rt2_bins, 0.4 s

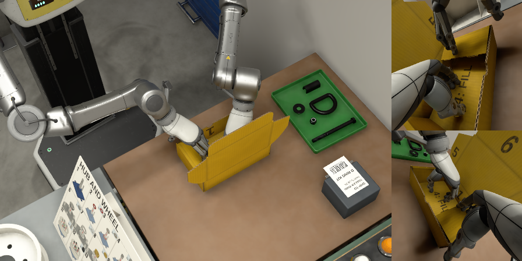R 601 123 83, -5 -1 -100, 88 48 -5, 104, tips 9 -10 133, 25 113 135, 6 113 135, -11 113 131. L 651 247 18, 1 0 -100, -62 78 0, 47, tips 14 -20 134, 25 -84 135, 7 -81 135, -11 -84 131. Base. Camera 1428 -325 1646, -46 27 -85, 57 82 -5

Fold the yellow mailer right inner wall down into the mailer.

0 129 120 127 121 134 180 1 128 128 128 128 128 128 128 128 128 128 128 128 128 128 128 127 127 128 144 128 131 128 128 127 128 128 127 128 128 128 128 128 128 128
